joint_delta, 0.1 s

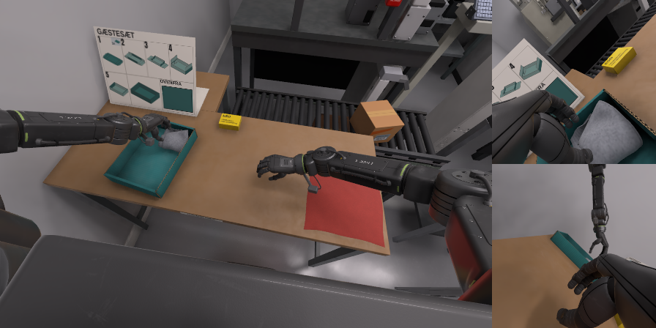R joints 60 34 -103 79 -21 30 71, 451 -10 852, 0 44 -90, 0 90 44, 29, tips 13 19 104, 17 61 105, 4 61 106, -10 61 102, -23 63 92. L joints 88 63 -132 88 -2 -10 102, 554 375 892, 17 -4 -98, -97 19 -18, 39, tips 13 -14 104, 17 -65 105, 3 -65 105, -10 -65 102, -23 -67 92. Torso joints 817. Base. Head 8 59. Camera 121 11 1472, 51 7 -86, 14 -99 0

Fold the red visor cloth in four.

R500500500500500500500501t500500500i500500500m500500500r500500500l500500500 L580524431551534491474499t500500500i500500500m500499500r500500500l500500500 B500500500
